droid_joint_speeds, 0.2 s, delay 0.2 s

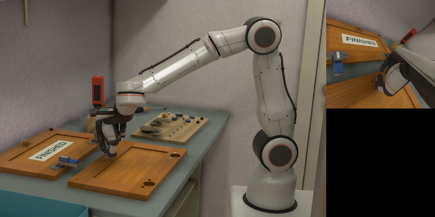R joints -9 6 116 -69 61 82, 604 -53 828, 6 -9 -99, 53 -84 10, 3, tips 24 49 154, 25 85 157, 9 61 105, -14 57 94, -30 55 85. Torso joints 317. Camera 274 1383 1391, 10 -96 -26, -99 -11 3

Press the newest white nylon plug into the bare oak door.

[-0.01, 0.01, 0.02, -0.01, -0.02, 0.04, 0.98, 0.000, 0.000, 0.000, 0.000, 0.000, 0.000, 0.000, 0.000, 0.000, 0.000, 0.000, 0.000, 0.000, 0.000, 0.000, 0.000]
